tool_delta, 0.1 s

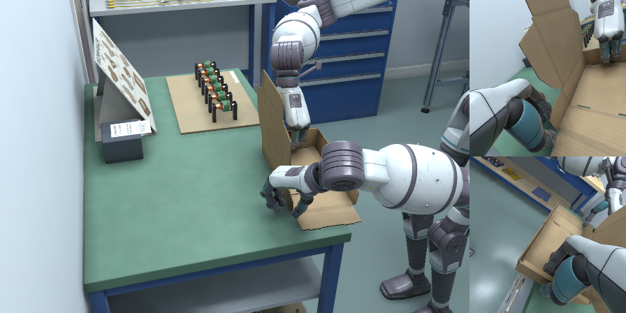R 168 740 1217, -8 97 24, 18 25 -95, 4, tips 21 43 152, 32 68 154, 9 68 153. L 126 743 907, 0 98 19, 85 10 -52, 24, tips 21 -35 153, 34 -79 155, 9 -80 154. Base. Camera 1656, 0 55 84, 100 0 0

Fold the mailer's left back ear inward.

R500500502501500500496t503529488i498485494m498486492 L531523504509506504501t500500500i500501500m500500500 B500500500
